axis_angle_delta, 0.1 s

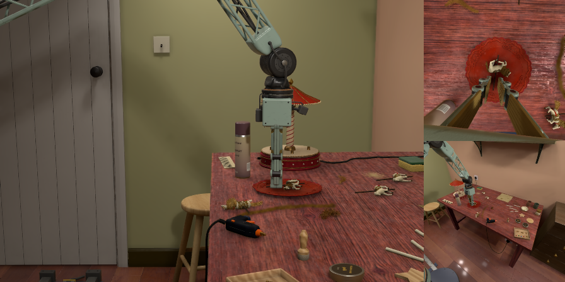R 892 232 30, 0 0 -100, -11 -99 0, 22. Camera 720 -1538 457, -1 98 -17, 100 1 -1

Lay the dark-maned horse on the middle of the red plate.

position: 0.0 0.0 1.7
